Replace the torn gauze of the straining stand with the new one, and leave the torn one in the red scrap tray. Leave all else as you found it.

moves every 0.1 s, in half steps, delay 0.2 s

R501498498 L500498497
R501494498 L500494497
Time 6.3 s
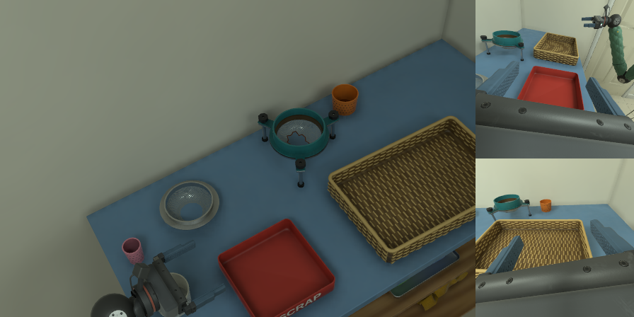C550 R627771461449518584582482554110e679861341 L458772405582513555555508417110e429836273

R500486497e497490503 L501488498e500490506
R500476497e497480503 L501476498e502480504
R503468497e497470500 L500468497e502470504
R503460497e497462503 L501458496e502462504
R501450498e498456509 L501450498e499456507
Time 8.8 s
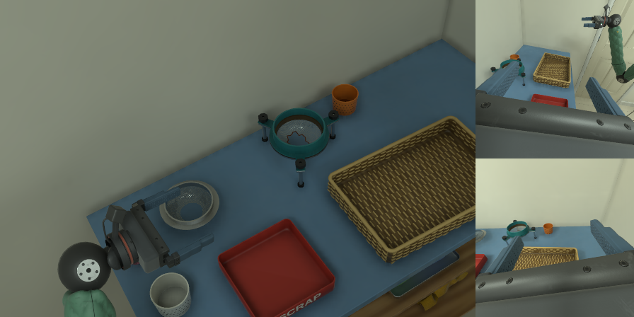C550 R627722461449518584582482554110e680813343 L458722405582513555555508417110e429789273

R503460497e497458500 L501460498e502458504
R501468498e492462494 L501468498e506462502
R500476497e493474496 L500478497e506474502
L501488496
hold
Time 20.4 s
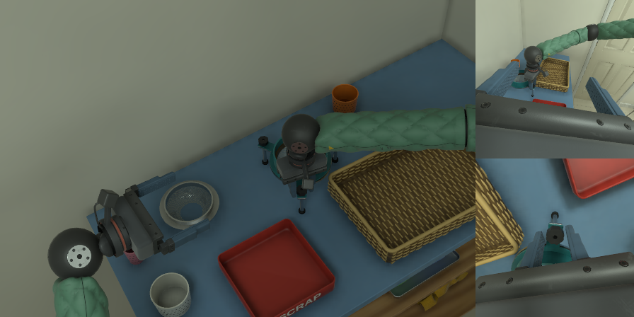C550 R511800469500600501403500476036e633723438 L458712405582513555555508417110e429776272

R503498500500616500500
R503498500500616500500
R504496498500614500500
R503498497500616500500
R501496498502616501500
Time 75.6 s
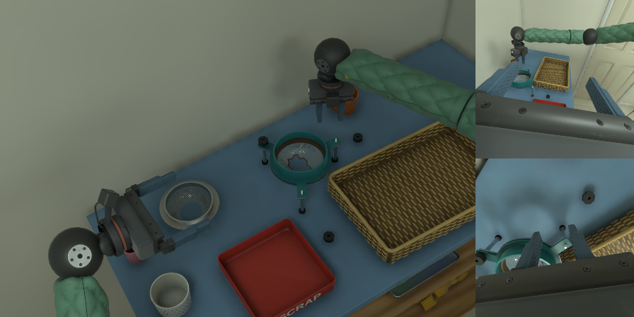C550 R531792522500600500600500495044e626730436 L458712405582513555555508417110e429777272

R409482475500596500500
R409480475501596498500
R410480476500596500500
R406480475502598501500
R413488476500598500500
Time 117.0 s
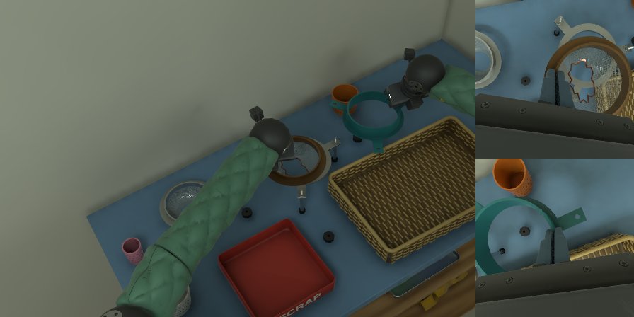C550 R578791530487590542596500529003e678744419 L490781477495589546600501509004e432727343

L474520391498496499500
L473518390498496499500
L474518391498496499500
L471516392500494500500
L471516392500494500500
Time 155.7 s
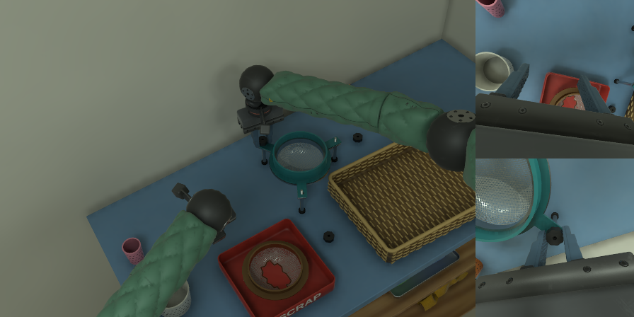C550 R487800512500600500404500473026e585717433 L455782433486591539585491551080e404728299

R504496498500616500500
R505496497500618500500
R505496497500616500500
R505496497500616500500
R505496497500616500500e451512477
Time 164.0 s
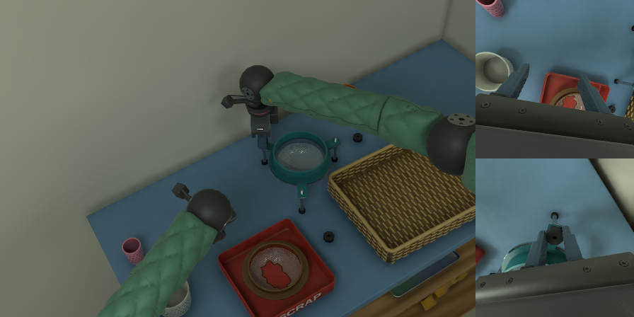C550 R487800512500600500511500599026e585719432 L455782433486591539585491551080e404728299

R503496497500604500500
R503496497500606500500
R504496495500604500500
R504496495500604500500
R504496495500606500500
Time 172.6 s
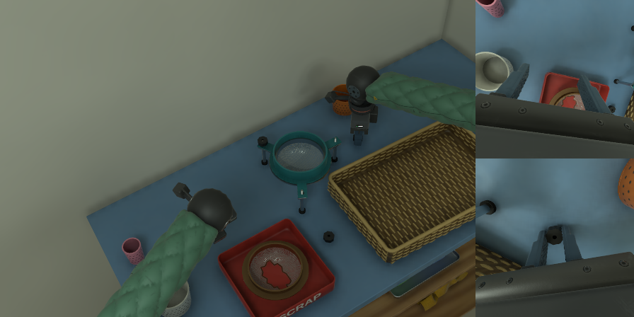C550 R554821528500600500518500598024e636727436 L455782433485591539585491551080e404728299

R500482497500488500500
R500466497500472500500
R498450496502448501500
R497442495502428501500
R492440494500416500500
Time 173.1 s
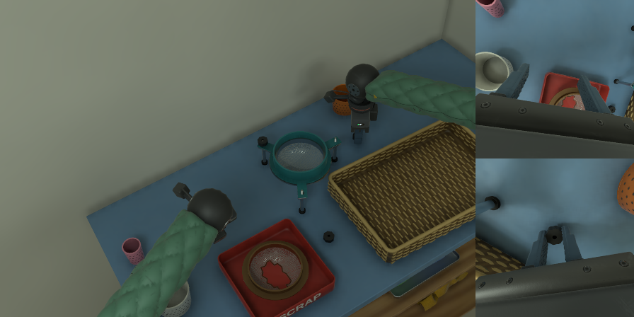C550 R554818528500600500508500600024e637726437 L455782433485591539585491551080e404728300

R488444490498412499500
R483450486500410500500
R482452484500410500500
R478458479500410500500
R474458478500410500500
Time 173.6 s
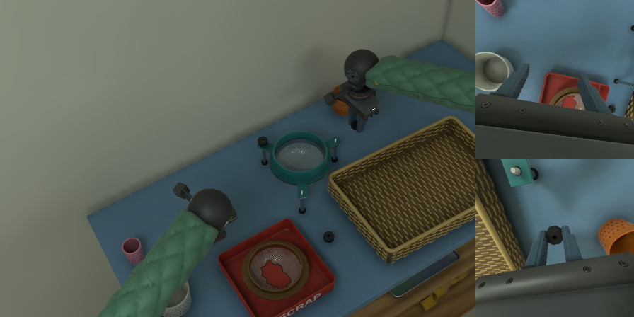C550 R551805526500600500440500580024e641719439 L455782433485591539585491551080e404728299

R471466475500412500500
R467470474500412500500
R462476470500412500500
R459478468500410500500
R456484465500412500500
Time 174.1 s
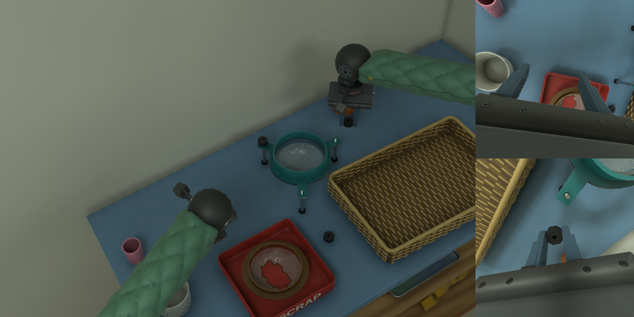C550 R545796521500600500401500512024e641714441 L455782433485591539585491551080e404728299

R456486465500416500500
R471490475500448500500
R491494489500480500500
hold
R503498497500500500500
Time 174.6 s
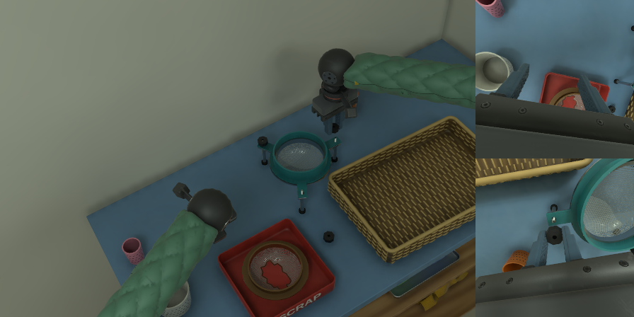C550 R534793513500600500417500444024e638711441 L455782433486591539585491551080e404728300

hold
R503498497
R504502495
R504504493
R505504491
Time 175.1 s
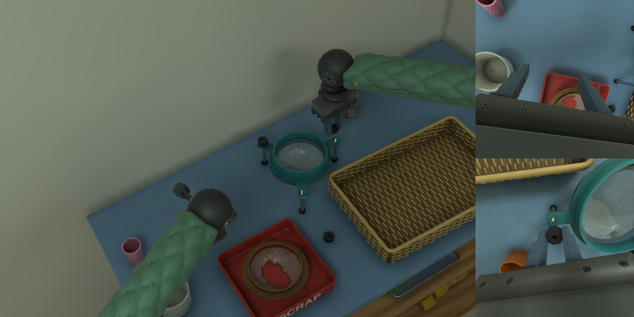C550 R534793513500600500418500443024e638712441 L455782433485591539585491551080e404728299

R506504492
R505504494
R504504493
R504504493
R504504495
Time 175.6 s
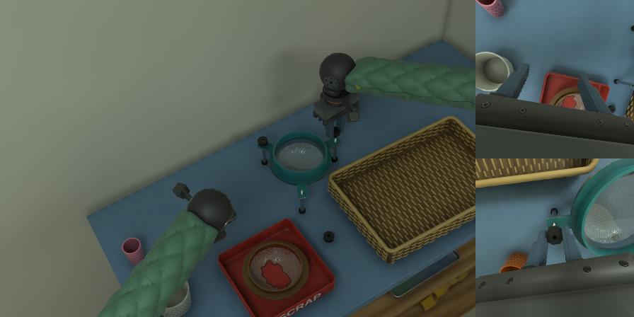C550 R535795512500600500418500443024e639712441 L455782433485591539585491551080e404728299

R503506497500506500500
R501504496500546500500
R501502496500588500500
R501500498500610500500
R501500498500614500500
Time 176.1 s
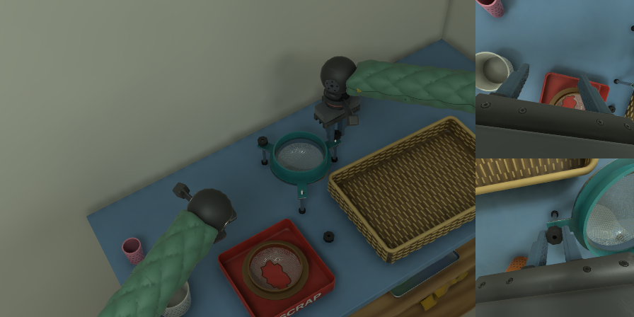C550 R536797511500600500411500454024e640714441 L455782433485591539585491551080e404728299

R503500497500614500500
R503500497500614500500
R503502497500614500500
R500504497500616500500
R500504497500612500500
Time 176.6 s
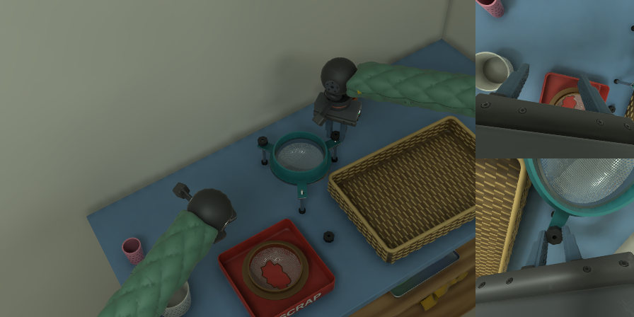C550 R536798511500600500414500551024e640717440 L455782433485591539585491551080e404728299

R500502497500616500500
R501500496501614498500
R501498496501616498500e472528492
R501498496500616500500
R500498497500614500500
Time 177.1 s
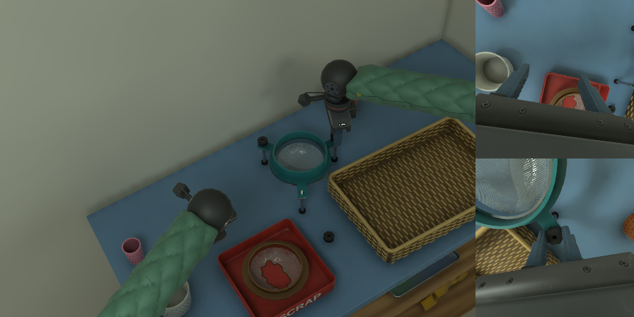C550 R536800511500600500501500600024e639720439 L455782433485591539585491551080e404728299

R500498497500614500500
R500498497500616500500
R500498497500618500500
R500498497500616500500
R500498497500616500500
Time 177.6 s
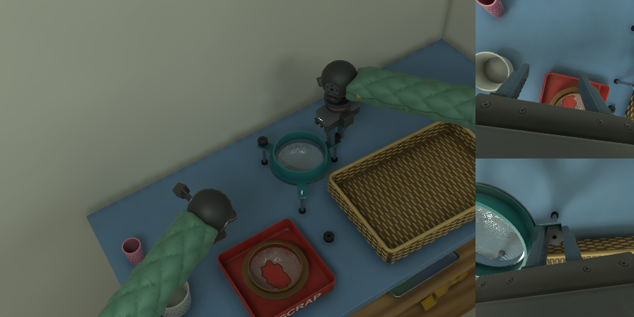C550 R536800511500600500587500550024e639725437 L455782433485591539585491551080e404728299

R501498498500616500500
R501498498500614500500
R501498498500614500500
R501498498500616500500
R501498498500616500500
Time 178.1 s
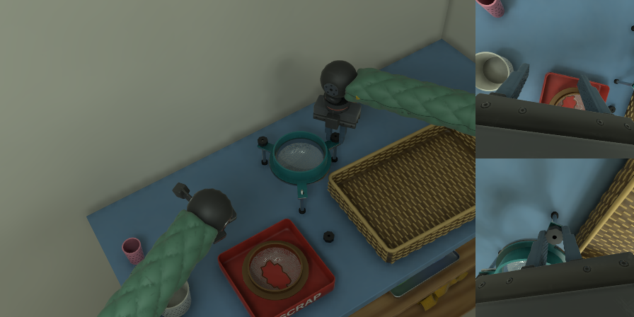C550 R536800511500600500587500450024e639730435 L455782433485591539585491551080e404728299

R503498497500616500500
R503498497500608500500
R503498497500570500500
R500498497500528500500
hold
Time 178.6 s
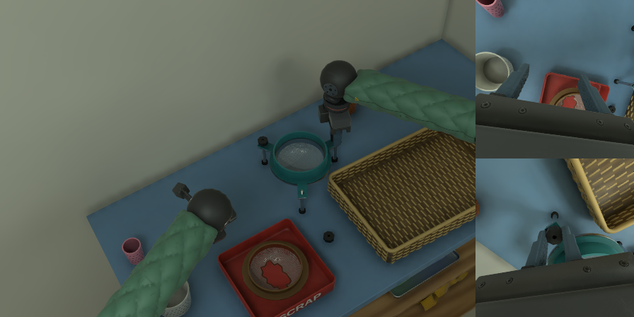C550 R536800511500600500503500400024e637735433 L455782433486591539585491551080e404728299

hold
R503498497499500502512
hold
hold
R500498497500500500500
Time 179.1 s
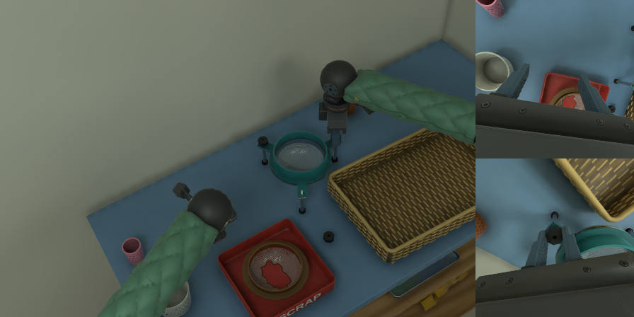C550 R536800511500600500490500401024e637736433 L455782433485591539585491551080e404728300

R500496497500492500500
R500496497500454500500
R501496498500412500500
R501496498500390500500
R501496498500384500500
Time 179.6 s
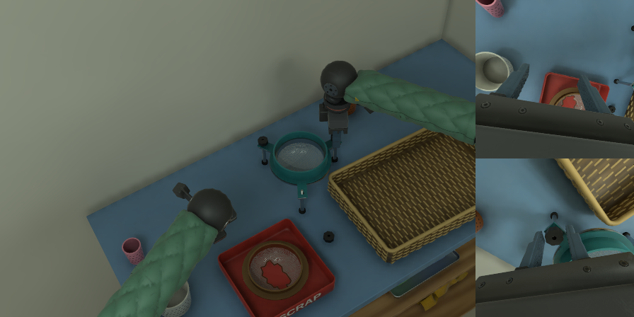C550 R536800511500600500503500400036e637735433 L455782433485591539585491551080e404728300

R501494498500384500500
R501496498500386500500
R501494498500386500500
R501496498502386501500
R501496498500386503500
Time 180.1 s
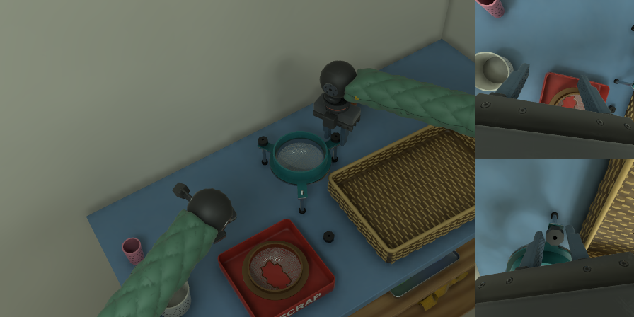C550 R536800511501600500587499451036e638730435 L455782433485591539585491551080e404728299

R501496496500386500500
R500496497500386500500
R500496497500386500500
R501496498500384500500
R500494497500384500500
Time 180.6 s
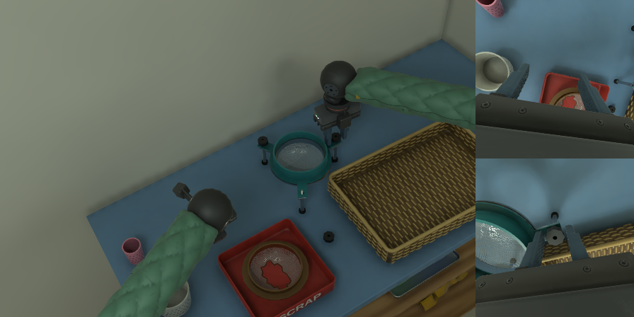C550 R536800511500600500587500549036e639725437 L455782433485591539585491551080e404728299

R500496497500384500500
R501496498500386500500
R501496498500386500500
R501496498499386502500
R503498497500384500500
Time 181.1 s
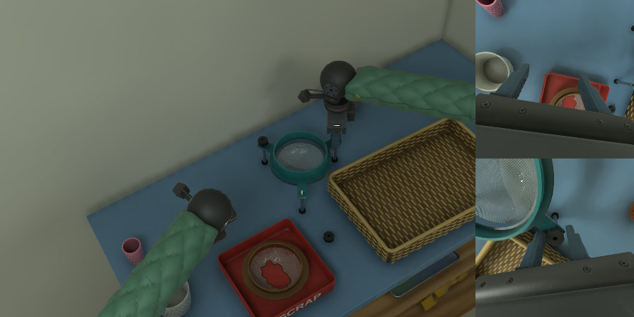C550 R536800511500600500501500600036e639721439 L455782433485591539585491551080e404728299

R503496497500384500500
R500496497500386500500
R501496498500384500500
R501496498500382500500
R501496498500384500500
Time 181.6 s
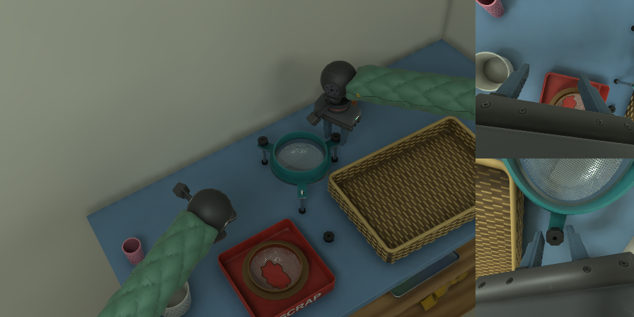C550 R536800511500600500415500552036e639718440 L455782433485591539585491551080e404728299

R500496497500384500500
R500496497500394500500
R500496497500432500500
R501496498500474500500
hold
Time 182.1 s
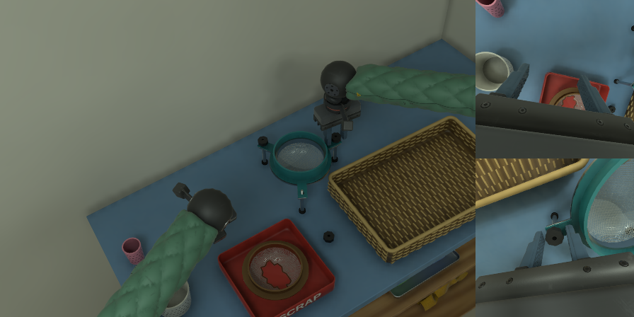C550 R536800511500600500412500453036e639715440 L455782433485591539585491551080e404728299

R501496498500500500464
hold
hold
hold
R501496496500508500500
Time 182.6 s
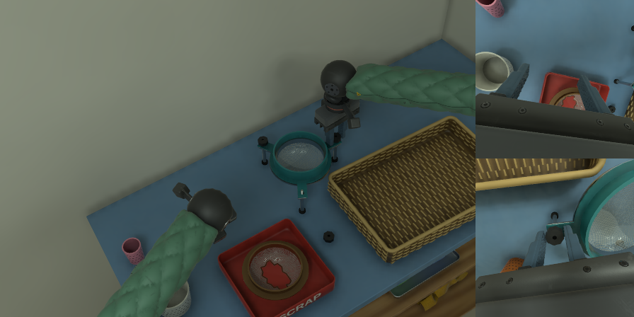C550 R536800511500600500418500443025e639715440 L455782433485591539585491551080e404728299

R501496496500546500500
R501496496500588500500
R501496496500612500500
R500496497500616500500
R500496497500618500500
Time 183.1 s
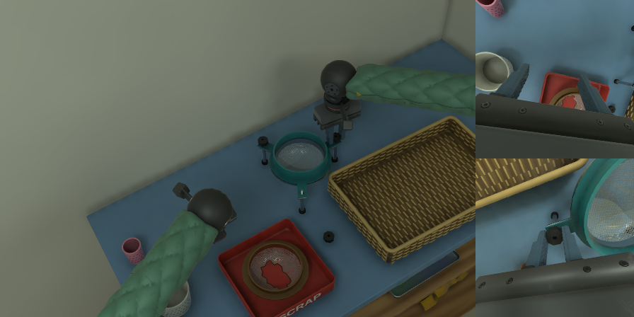C550 R536800511500600500404500471024e639715440 L455782433485591539585491551080e404728299

R500496497500618500500
R500496497500614500500
R500496497500616500500
R500496497500616500500
R500496497500616500500
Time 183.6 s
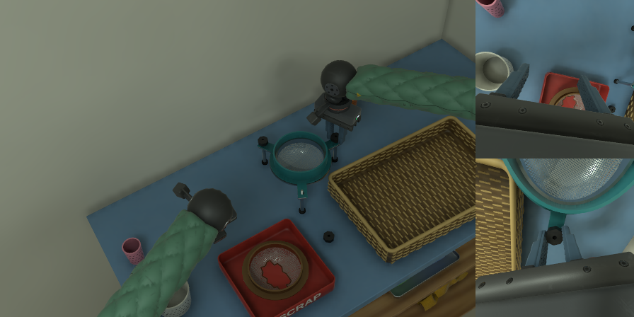C550 R536800511500600500427500568024e639718439 L455782433485591539585491551080e404728299

R500496497500616500500
R500496497500616500500
R500496497500614500500
R500496497500616500500
R500496497501614498500e471524494
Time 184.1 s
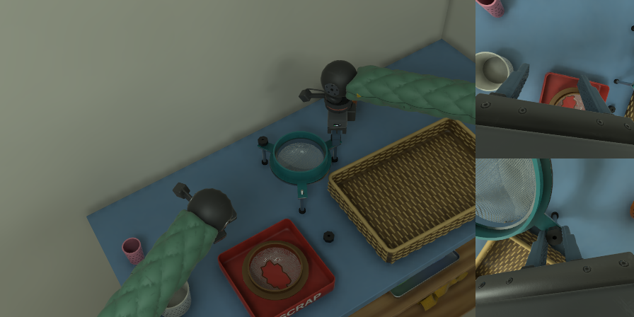C550 R536800511500600500522500598024e639721438 L455782433485591539585491551080e404728299

R500496497501614498500
R500498497500614500500
R500496497500614500500
R500496497501614498500
R500496497498614499500
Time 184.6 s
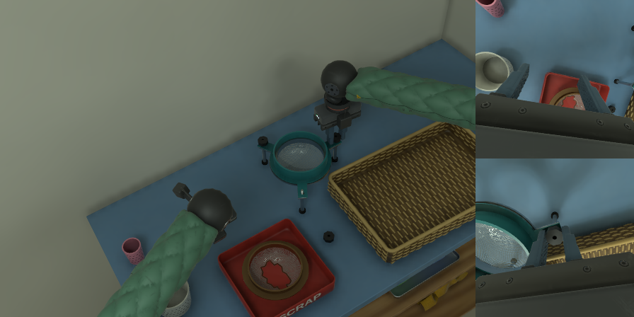C550 R536800511500600500596500530024e639726437 L455782433485591539585491551080e404728300

R500496497498614499500
R500496497498616499500
R500496497498618499500
R501496496498616499500
R501496496500618500500
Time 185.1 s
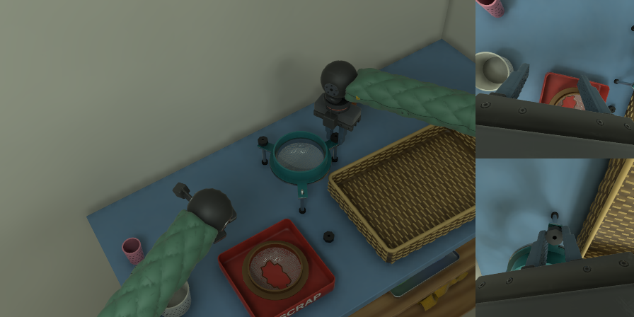C550 R536800511500600500574500433024e639730435 L455782433485591539585491551080e404728299

R503496497500608500500
R500496497500568500500
hold
R500496497
hold
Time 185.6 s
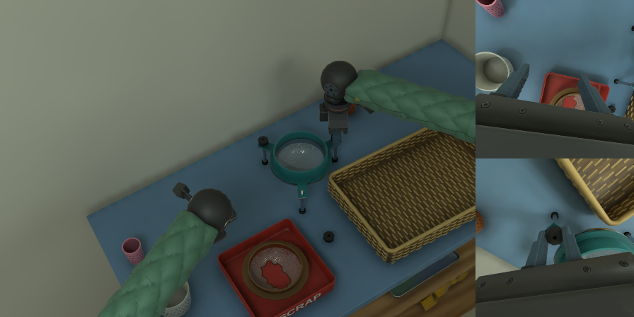C550 R536800511500600500492500400024e638735433 L455782433485591539585491551080e404728299

R500496497500500500512
hold
hold
hold
R501498498500492500500
R501496498500454500500
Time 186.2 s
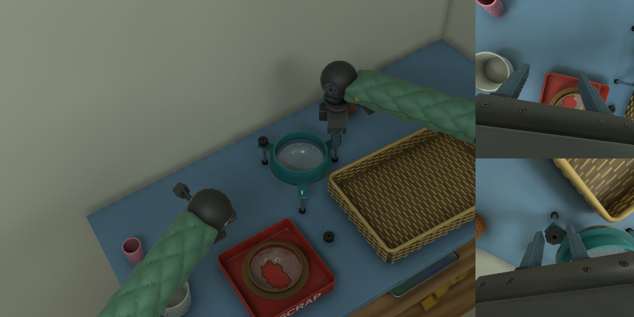C550 R536800511500600500490500401036e637735433 L455782433485591539585491551080e404728300

R501496498500412500500
R501496498500388500500
R501496498500384500500
R503496497500384500500
R503496497500386500500
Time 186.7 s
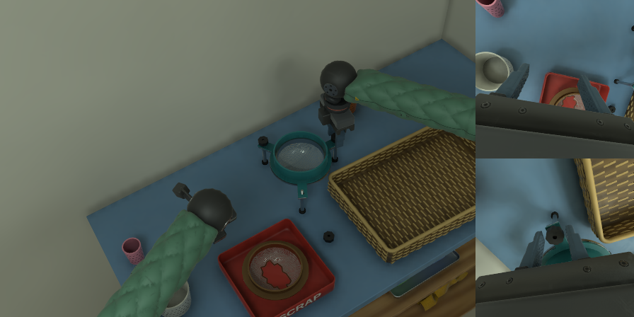C550 R536800511500600500541500409036e638732435 L455782433485591539585491551080e404728300

R501494498500384500500
R501496498500386500500
R500496497500384500500
R500496497499386502500
R500496497499384502500
